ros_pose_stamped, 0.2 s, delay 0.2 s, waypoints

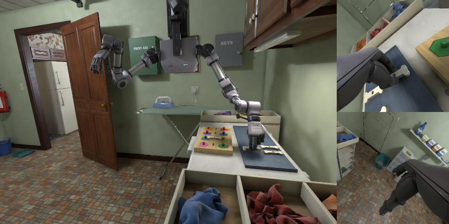R 486 -386 488, 0 0 -100, 100 0 0, 96, tips 15 -12 123, 26 105 124, 5 106 125, -16 106 122, -40 102 103. L 500 473 44, 0 0 -100, -100 2 0, 12, tips 14 -32 124, 21 -58 126, 5 -59 125, -11 -40 64, -27 -38 57. Base. Camera 1447 275 460, -94 -26 -22, -25 97 -5
right_pose: {position: {x: 0.4865, y: -0.3862, z: 0.4882}, orientation: {x: -0.707, y: -0.707, z: -0.001, w: 0.000}}
right_gripper: {position: 0.0960}
right_thumb: {thumb_x: 0.0150, thumb_y: -0.0121, thumb_z: 0.1231}
right_index: {index_x: 0.0259, index_y: 0.1054, index_z: 0.1244}
right_middle: {middle_x: 0.0050, middle_y: 0.1063, middle_z: 0.1253}
right_ring: {ring_x: -0.0161, ring_y: 0.1062, ring_z: 0.1217}
right_little: {little_x: -0.0397, little_y: 0.1020, little_z: 0.1032}
left_pose: {position: {x: 0.5003, y: 0.4730, z: 0.0445}, orientation: {x: 0.699, y: -0.715, z: -0.001, w: 0.002}}
left_gripper: {position: 0.0119}
left_thumb: {thumb_x: 0.0142, thumb_y: -0.0320, thumb_z: 0.1241}
left_index: {index_x: 0.0214, index_y: -0.0584, index_z: 0.1261}
left_middle: {middle_x: 0.0050, middle_y: -0.0593, middle_z: 0.1248}
left_ring: {ring_x: -0.0114, ring_y: -0.0403, ring_z: 0.0637}
left_little: {little_x: -0.0272, little_y: -0.0379, little_z: 0.0572}
base: {forward: 0.0000, left: 0.0000, turn_left: 0.000}

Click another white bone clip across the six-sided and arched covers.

right_pose: {position: {x: 0.4865, y: -0.3864, z: 0.4883}, orientation: {x: -0.707, y: -0.708, z: 0.000, w: 0.000}}
right_thumb: {thumb_x: 0.0150, thumb_y: -0.0120, thumb_z: 0.1231}
left_pose: {position: {x: 0.4930, y: 0.3424, z: 0.0815}, orientation: {x: 0.702, y: -0.712, z: -0.003, w: -0.002}}
left_gripper: {position: 0.0000}
left_thumb: {thumb_x: 0.0200, thumb_y: -0.0694, thumb_z: 0.1062}
left_index: {index_x: 0.0194, index_y: -0.0364, index_z: 0.1163}
left_middle: {middle_x: 0.0050, middle_y: -0.0433, middle_z: 0.1168}
left_ring: {ring_x: -0.0114, ring_y: -0.0413, ring_z: 0.0582}
left_little: {little_x: -0.0272, little_y: -0.0389, little_z: 0.0530}
base: {forward: 0.0002, left: -0.0002, turn_left: 0.000}
